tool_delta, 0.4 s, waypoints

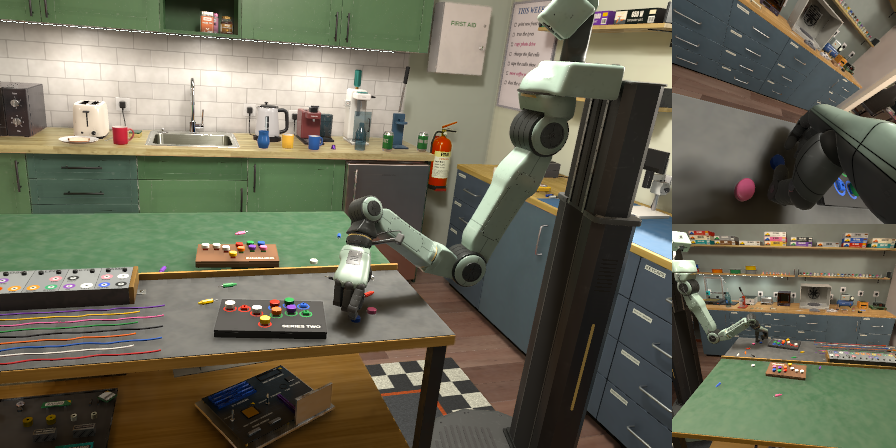R 92 612 1154, 0 100 0, -25 0 -97, 17, tips 23 31 129, 23 82 130, 8 52 89, -13 48 80. Base. Camera 630, 2 31 95, 100 -7 0

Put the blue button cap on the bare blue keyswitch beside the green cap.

R500500522500500500495t500504500i500495500m500500500r500500499 B500500500
